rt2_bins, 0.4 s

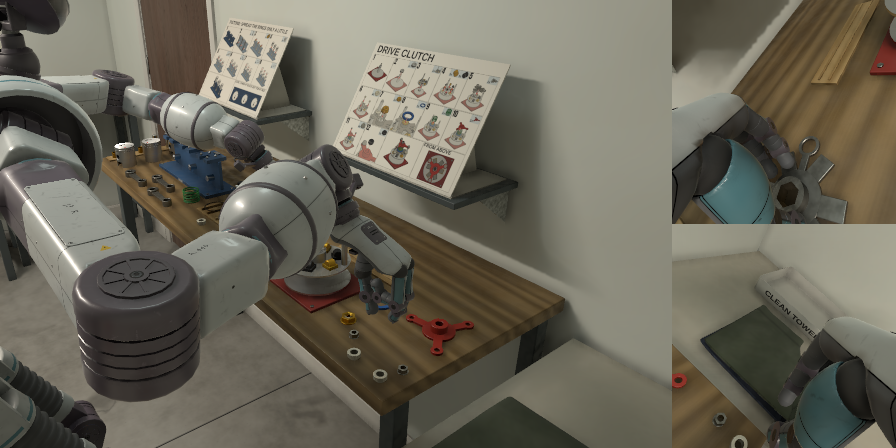R 495 -570 154, 0 -1 -100, 27 -96 1, 9, tips 21 38 153, 23 79 155, 9 54 92. L 707 66 32, 0 0 -100, -79 62 0, 48, tips 21 -24 153, 34 -92 155, 9 -92 154. Base. Camera -63 -1185 702, 54 73 -42, 80 -60 0

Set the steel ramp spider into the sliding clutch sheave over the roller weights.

0 128 128 128 128 128 128 237 128 128 128 128 128 128 128 128 128 128 128 125 128 128 128 154 128 127 128 128 128 128 128 128 128 128 128 128
